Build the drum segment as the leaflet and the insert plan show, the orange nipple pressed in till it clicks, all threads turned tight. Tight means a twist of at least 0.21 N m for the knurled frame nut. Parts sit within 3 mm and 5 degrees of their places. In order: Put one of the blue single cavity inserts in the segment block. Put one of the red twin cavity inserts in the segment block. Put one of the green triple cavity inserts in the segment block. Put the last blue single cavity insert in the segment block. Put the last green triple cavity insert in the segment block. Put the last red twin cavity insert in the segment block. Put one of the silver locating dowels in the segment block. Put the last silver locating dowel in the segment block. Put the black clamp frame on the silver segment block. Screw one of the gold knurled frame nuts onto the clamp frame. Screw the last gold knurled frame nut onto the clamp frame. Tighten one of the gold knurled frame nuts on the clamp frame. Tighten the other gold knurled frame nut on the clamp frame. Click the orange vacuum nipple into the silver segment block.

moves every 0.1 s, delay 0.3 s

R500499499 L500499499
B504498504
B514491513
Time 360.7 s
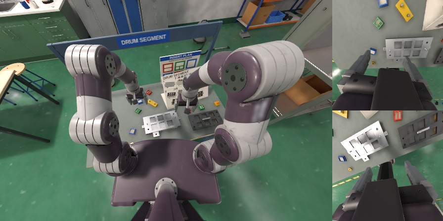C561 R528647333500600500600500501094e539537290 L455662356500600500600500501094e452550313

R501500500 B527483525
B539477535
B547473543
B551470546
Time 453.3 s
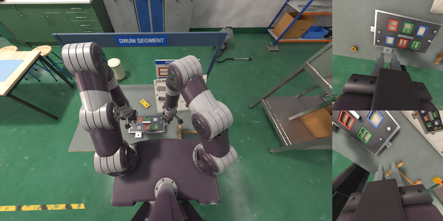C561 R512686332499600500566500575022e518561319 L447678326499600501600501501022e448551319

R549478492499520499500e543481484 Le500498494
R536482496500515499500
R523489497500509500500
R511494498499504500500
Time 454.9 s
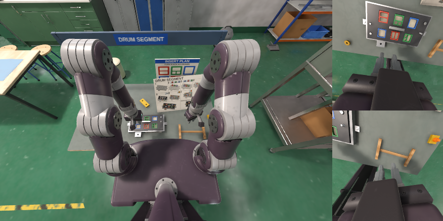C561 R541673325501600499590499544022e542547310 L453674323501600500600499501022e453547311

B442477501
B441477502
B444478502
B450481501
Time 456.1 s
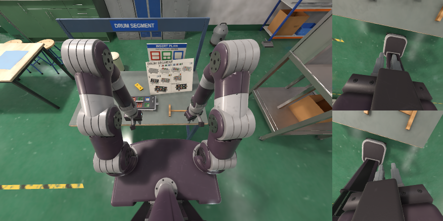C561 R541673327501600500590499544022e541548313 L453674324501600500600499501022e452547314

B493479517
B492475520
R501500500 B492472523
B491467526
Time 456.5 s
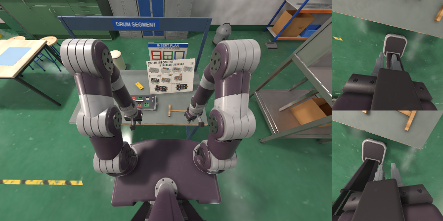C561 R541673327501600500590499544022e540547313 L453674324500600500600500501022e451547315

B490463530
B488460532
B488457535
B487453538
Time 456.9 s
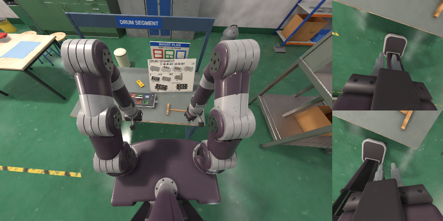C561 R541673327501600500590499544022e542548313 L453674324501600500600499501022e453547313

B486449541
B485446542
B485444544
B484441548
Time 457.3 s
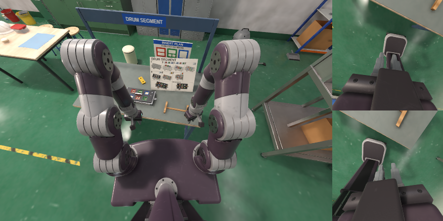C561 R541673327501600500590499544022e542548313 L453674324501600500600499501022e452547314

B483438550
B483435551
B483433553
B482432555
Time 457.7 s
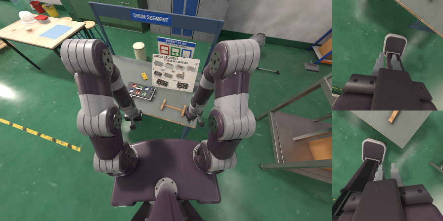C561 R541673327501600500590499544022e539548313 L453674324501600500600499501022e450547316

B481430556
B481427558
B481426559
B481425560
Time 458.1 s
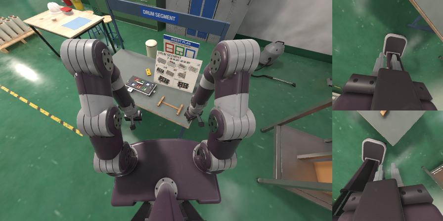C561 R541673327501600500590499544022e539548314 L453674324501600500600499501022e450547316

B481426559
B481424560
B480423561
B480424561
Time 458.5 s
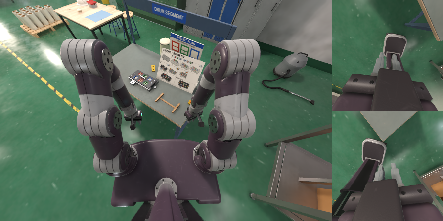C561 R540673327501600500590499544022e538548314 L453674325500600500600500501022e449547317

B481424561
B481424561
B480423561
B480424561
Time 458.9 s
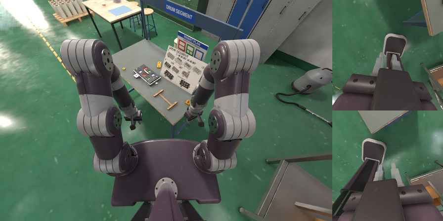C561 R540673327501600500590499544022e538548314 L453674325500600500600500501022e449547317

B481424560
B482427558
B481428557
B481430556
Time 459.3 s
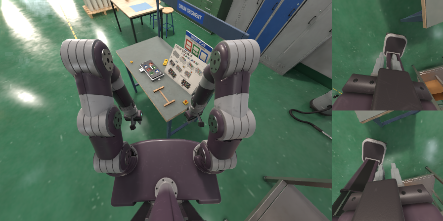C561 R540673327501600500590499544022e541548314 L453674325500600500600500501022e452547314

B482431556
B483433554
B483435552
B483437549
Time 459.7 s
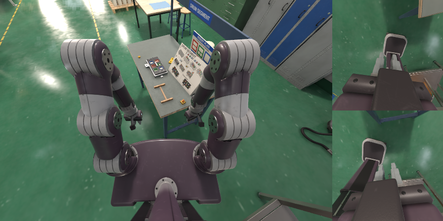C561 R540673327501600500590499544022e541548314 L453674324500600500600500501022e452547314

B484441547
B484442546
B486446543
B486449541
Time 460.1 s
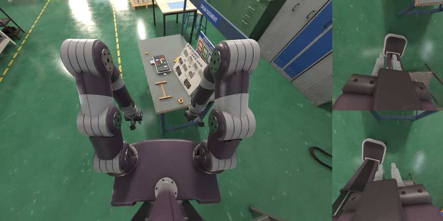C561 R540673327501600500590499544022e539548314 L453674324500600500600500501022e449547316

B487453538
B487456535
B489459533
B490463530
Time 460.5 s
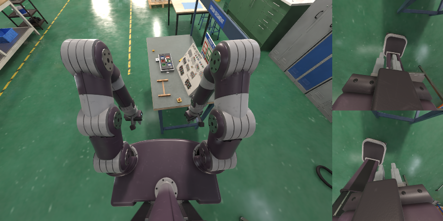C561 R540673327501600500590500544022e540548313 L452674324500600500600500501022e451547314

B490467527
B491470524
B492474521
B494478517
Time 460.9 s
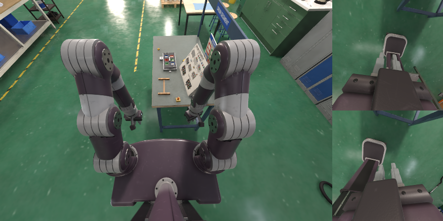C561 R540673327501600500590500544022e539548313 L452674324500600500600500501022e450547315

B495482514
B496487511
B497491508
B498495504
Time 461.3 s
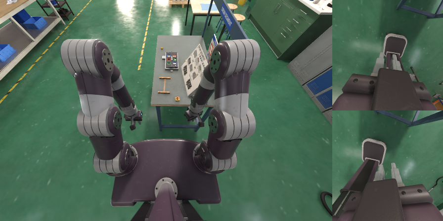C561 R540673327501600500590500544022e540548313 L452674324500600500600500501022e451547315

B499497502
B499497502
B498494504
B497490507
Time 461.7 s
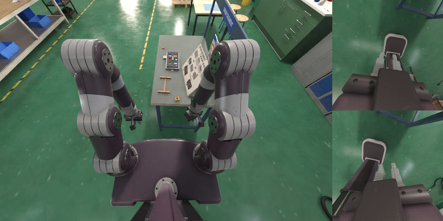C561 R540673327501600500590499544022e541548313 L453674324500600500600500501022e451547314

B495486510
B494482513
B493478516
B492474518
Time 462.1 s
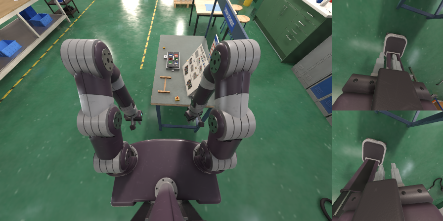C561 R541673326501600500590499544022e541547313 L453674324501600500600499501022e452547314

B490471521
B489467524
B488464526
B487460528
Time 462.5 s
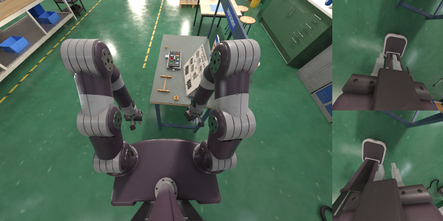C561 R541673327501600500590499544022e540547313 L453674324501600500600499501022e451547314

B487457530
B486453533
B485451535
B484448537
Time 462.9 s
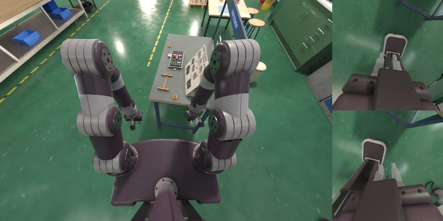C561 R541673327501600500590499544022e542547313 L453674324501600500600499501022e452547314

B483444539
B482442541
B481439543
B481437544
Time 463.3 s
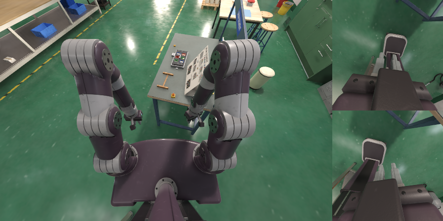C561 R541673327501600500590499544022e541547313 L453674324501600500600499501022e452547314

B481436545
B480433547
B479432548
B479429550
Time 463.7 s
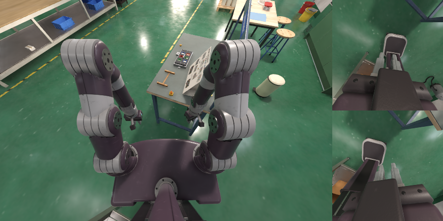C561 R541673327501600500590499544022e541548313 L453674324501600500600499501022e452547314

B479427551
B479428551
B478426552
B478424553
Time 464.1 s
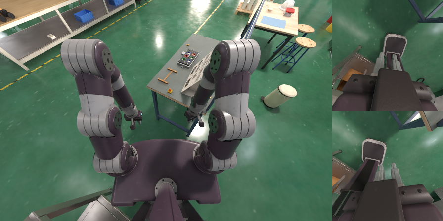C561 R541673327501600500590499544022e541548314 L453674325501600500600499501022e452547314

B478423554
B477423554
B477424554
B477423554
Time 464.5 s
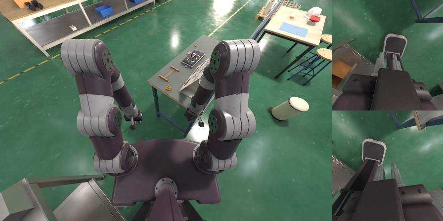C561 R541673327501600500590499544022e541548313 L453674324501600500600499501022e452547314

B478424554
B478423554
B478424553
B478425552
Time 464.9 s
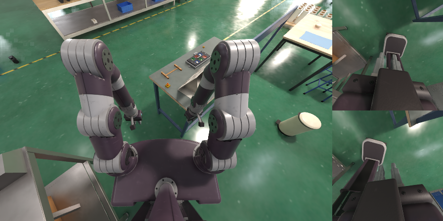C561 R540673327501600500590499544022e541548314 L453674325501600500600499501022e452547314

B478426552
B479427552
B479428551
B479429550
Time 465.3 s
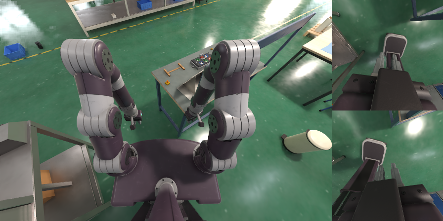C561 R540673327501600500590499544022e538548314 L453674324500600500600500501022e449547316

B479431549
B480433547
B481436545
B481437544
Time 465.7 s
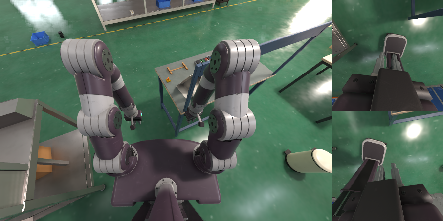C561 R540673327501600500590499544022e538548314 L453674324500600500600500501022e449547316

B482440542
B483443540
B483446539
B484447537
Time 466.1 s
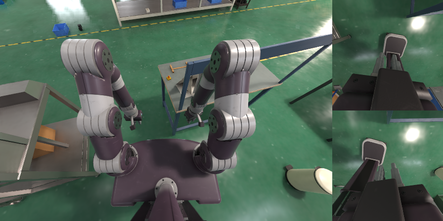C561 R540673327501600500590499544022e541548313 L453674324500600500600500501022e452547314

B485450535
B486454533
B486457531
B487460528
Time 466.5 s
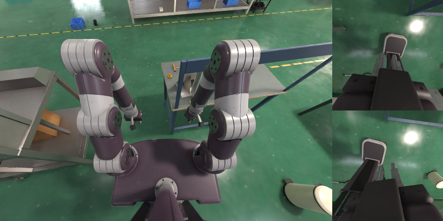C561 R540673327501600500590499544022e539548314 L453674324500600500600500501022e450547316

B488463526
B490468523
B491471521
B491474518
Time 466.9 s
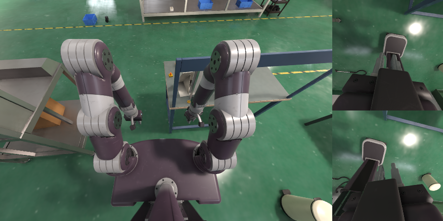C561 R540673327501600500590500544022e540548313 L453674324500600500600500501022e451547314

B492478516
B494482513
B496486510
B496489507
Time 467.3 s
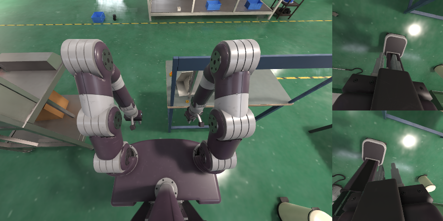C561 R540673327501600500590500544022e540548313 L453674324500600500600500501022e451547314

B497493505
hold
hold
hold
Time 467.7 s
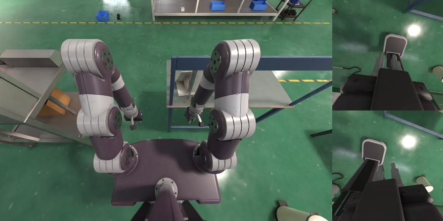C561 R540673327501600500590500544022e540548313 L453674324500600500600500501022e451547314

hold
hold
hold
hold
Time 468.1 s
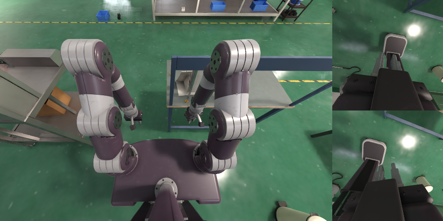C561 R541673327501600500590499544022e541548313 L453674324501600500600499501022e452547314

B494494500
B483484500
B471474500
B465468500
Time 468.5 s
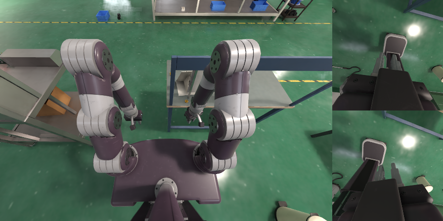C561 R541673326501600500590499544022e542547312 L453674324501600500600499501022e453547313

B466469500
B474476500
B486487500
hold
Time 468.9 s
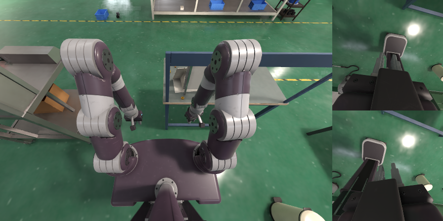C561 R540672326500600500590500544022e540547314 L453673324500600501600500500022e451547315

hold
hold
hold
hold
